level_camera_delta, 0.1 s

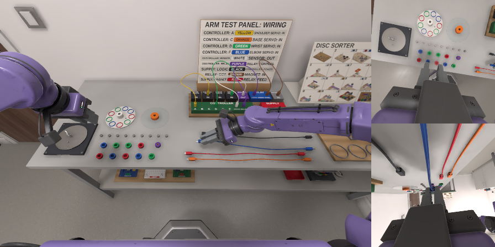R 76 531 335, -80 60 -2, 7 5 -100, 11. L -291 351 296, 0 93 37, 100 0 0, 21. Head 0 52. Camera 596, 0 78 62, 100 0 0

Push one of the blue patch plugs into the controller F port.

R511467515515484484489 L500500500
